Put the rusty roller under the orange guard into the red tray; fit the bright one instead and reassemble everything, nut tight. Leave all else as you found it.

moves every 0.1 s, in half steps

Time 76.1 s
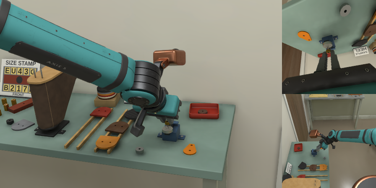C523 R511613467528574562409500541012

R497516499
R499522498
R499518498
hold
R497504499
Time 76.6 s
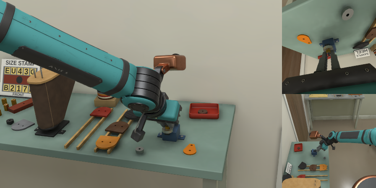C523 R512617467528574562409500541012

hold
hold
R497500499500500500538
hold
hold
hold
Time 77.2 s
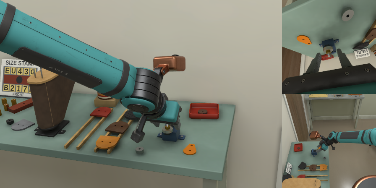C523 R511618467528573562409500541050

R499494496
R495484487
R494474477
R500466466
R515466458502500499500
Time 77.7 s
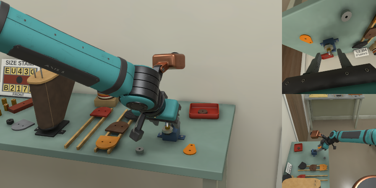C523 R511614464528573562409500541050

R537480457
R555498459
R564522466
R563538473502500499500
R547550483
